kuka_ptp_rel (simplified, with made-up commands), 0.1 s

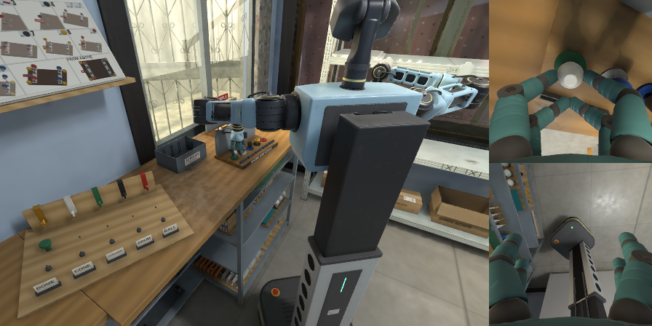R joints 122 84 -110 132 -80 96 1, 347 -301 271, 0 0 -100, -68 -73 0, 112, tips 19 -66 131, 19 66 131, -19 66 131, -19 -66 131. L joints 76 49 -97 84 -98 72 11, 516 275 63, 0 0 -100, 90 -43 0, 25, tips 19 20 130, 19 -21 131, -19 -7 126, -19 4 126. Torso joints 825. Base. Camera -593 416 676, 84 -13 -52, -16 -99 0

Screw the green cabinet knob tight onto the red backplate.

L: PTP_REL {A1 0.04, A2 0.77, A3 -0.15, A4 0.59, A5 -0.02, A6 -0.12, A7 -12.97}
L: GRIP(10.7)
